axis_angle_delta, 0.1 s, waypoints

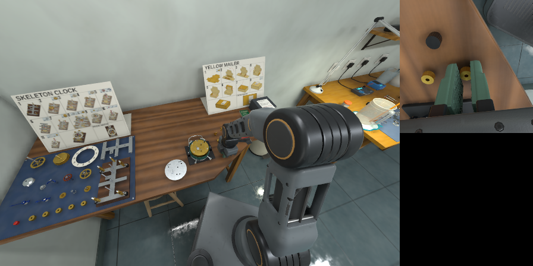R 385 164 21, 0 1 -100, -81 -59 -1, 14. Base. Head 17 52. Camera 12 189 643, 59 18 -79, 29 -96 0

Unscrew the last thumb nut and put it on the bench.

position: 0.0 0.0 0.0; rotation: 0.11 0.16 0.98 0.3; gripper: 2.1
base: 0.0 0.0 0.0
head: -0.2 -0.1
